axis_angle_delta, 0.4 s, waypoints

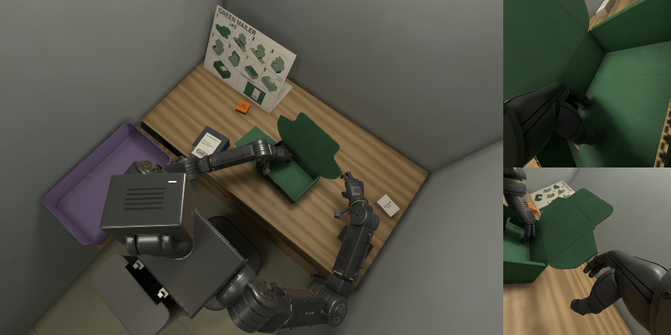R 586 -205 157, 25 24 -94, 68 65 34, 50, tips 13 8 104, 20 70 105, 5 71 105, -8 34 56, -18 33 50. L 528 55 35, 2 3 -100, -84 54 0, 47, tips 13 -11 104, 20 -71 105, 6 -70 105, -9 -34 55, -18 -32 50. Base. Camera 131 -141 1223, 23 22 -95, 70 -72 1

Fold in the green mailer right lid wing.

right position: -1.2 2.2 0.2; rotation: 0.00 -0.18 0.98 1.7; gripper: 5.1; thumb: 0.0 0.0 0.0; index: 0.0 0.0 0.0; middle: 0.0 0.1 0.0; ring: 0.0 0.0 0.0; little: 0.0 0.0 -0.1
left position: -0.3 0.2 -1.6; rotation: 0.97 -0.21 0.15 0.3; gripper: 6.2; thumb: 0.3 1.1 0.1; index: 0.0 -0.7 0.1; middle: 0.0 -0.1 0.0; ring: 0.0 0.0 0.0; little: 0.0 0.0 0.0
base: 0.0 0.0 0.0
